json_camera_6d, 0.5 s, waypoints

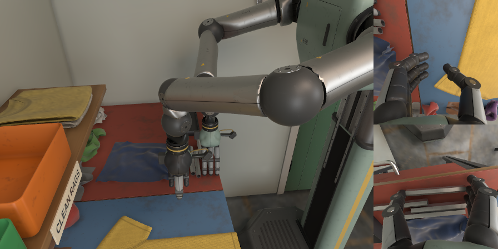R 87 135 1067, 2 85 52, 2 52 -85, 125, tips 0 -72 145, 23 70 147, 0 70 146, -23 70 147. L -23 189 821, 1 84 54, 5 54 -84, 30, tips 0 25 145, 23 -23 147, 0 -23 147, -23 -23 147. Base. Camera 1511, -3 -84 -54
{"right": {"position": [0.087, 0.135, 1.067], "rotation": [1.000, -0.031, 0.003, 0.019, 0.523, -0.852], "gripper": 0.125, "thumb": [0.000, -0.072, 0.145], "index": [0.023, 0.070, 0.147], "middle": [0.000, 0.070, 0.146], "ring": [-0.023, 0.070, 0.147]}, "left": {"position": [-0.023, 0.189, 0.821], "rotation": [0.999, -0.038, 0.035, 0.050, 0.536, -0.843], "gripper": 0.030, "thumb": [0.000, 0.025, 0.145], "index": [0.023, -0.023, 0.147], "middle": [0.000, -0.023, 0.147], "ring": [-0.023, -0.023, 0.147]}, "base": [0.000, 0.000, 0.000]}

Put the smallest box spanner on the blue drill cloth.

{"right": {"position": [0.087, 0.135, 1.065], "rotation": [1.000, -0.031, 0.003, 0.019, 0.521, -0.853], "gripper": 0.106, "thumb": [0.000, -0.059, 0.148], "index": [0.023, 0.062, 0.148], "middle": [0.000, 0.060, 0.149], "ring": [-0.023, 0.061, 0.149]}, "left": {"position": [-0.023, 0.189, 0.822], "rotation": [0.998, -0.040, 0.042, 0.057, 0.540, -0.840], "gripper": 0.030, "thumb": [0.000, 0.025, 0.145], "index": [0.023, -0.023, 0.147], "middle": [0.000, -0.023, 0.146], "ring": [-0.023, -0.023, 0.147]}, "base": [0.000, 0.000, 0.000]}
